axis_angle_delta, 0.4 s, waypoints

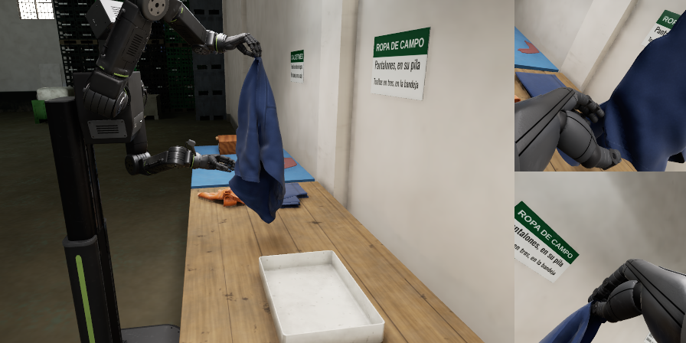R 559 -56 1511, 70 -25 -67, 63 -23 74, 0, tips 10 33 105, 19 41 105, 4 44 106, -11 38 103, -23 40 92. L 449 -21 1109, 80 -53 -29, -55 -84 0, 49, tips 13 -9 104, 18 -71 105, 4 -70 105, -10 -71 102, -23 -73 92. Base. Camera 363 -1360 1470, 14 95 -28, 99 -15 -1

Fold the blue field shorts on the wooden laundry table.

right position: 0.0 -0.1 0.1; rotation: 0.75 -0.66 -0.07 0.1; thumb: 0.7 3.4 -1.9; index: -0.4 -2.0 -1.1; middle: 0.0 -1.1 -0.6; ring: 0.0 0.0 0.0; little: 0.0 0.0 0.0
left position: 2.3 -2.1 -0.5; rotation: 0.02 0.04 1.00 2.9; gripper: 5.0; thumb: 0.0 0.0 0.0; index: 0.0 0.1 0.0; little: 0.0 0.0 0.0
